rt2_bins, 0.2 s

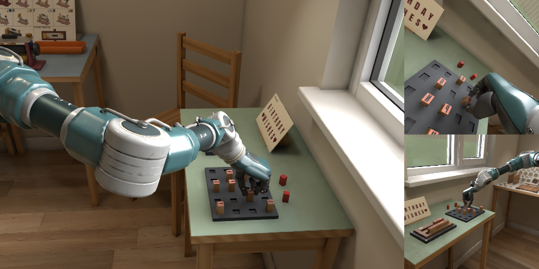R 514 -461 43, 1 0 -100, 77 -64 0, 4, tips 15 32 125, 16 60 126, 6 44 74, -10 40 66, -21 39 59. Base. Camera -125 -894 687, 61 59 -53, 71 -71 3

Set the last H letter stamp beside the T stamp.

0 128 128 130 128 128 128 255 128 131 127 128 125 127 128 128 126 128 128 126 129 128 126 128 128 128
